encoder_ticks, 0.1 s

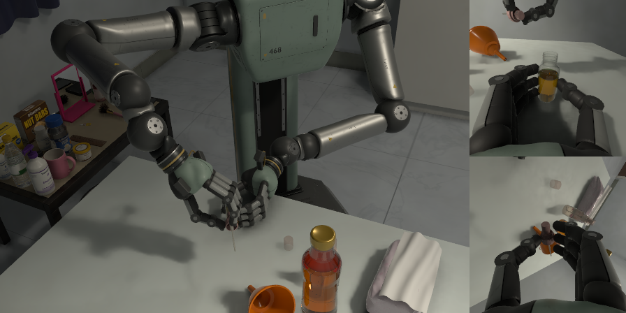R joints -47 106 46 103 -44 23 59, 597 -353 855, 44 49 -76, 21 76 61, 19, tips 0 -20 145, 23 17 147, 0 17 147, -23 15 146. L joints 39 5 -88 96 24 -29 124, 482 -304 756, 60 -79 -12, -80 -60 -1, 27, tips 0 23 144, 23 -22 146, 0 -22 146, -23 -22 146. Torso joints 529. Camera 1321 -527 1551, -78 22 -59, 31 95 -6
1509,3259,2571,3216,1545,2305,2714,19,0,-20,145,23,17,147,0,17,147,-23,15,146,2489,2103,1051,3142,2324,1720,3454,27,0,23,144,23,-22,146,0,-22,146,-23,-22,146,529

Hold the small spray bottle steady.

1542,3159,2591,3267,1522,2288,2905,16,0,-18,145,23,17,147,0,15,147,-23,16,146,2489,2103,1051,3142,2324,1720,3454,11,0,-6,130,23,-7,141,0,-7,141,-23,-7,141,530
